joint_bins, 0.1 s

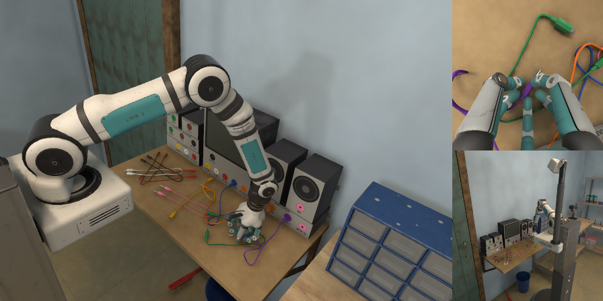R joints 28 62 93 9 36 -54, 505 -208 19, -13 17 -98, 94 32 -7, 29, tips 0 -23 147, 21 -6 147, 13 18 147, -13 18 147, -21 -7 147. Torso joints 894. Base. Camera -96 -623 853, 63 55 -55, 69 -72 7

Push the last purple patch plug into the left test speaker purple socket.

128 128 128 128 128 128 33 128 131 128 128 128 128 126 125 128 130 126 128 130 129 128 128 128 128 128
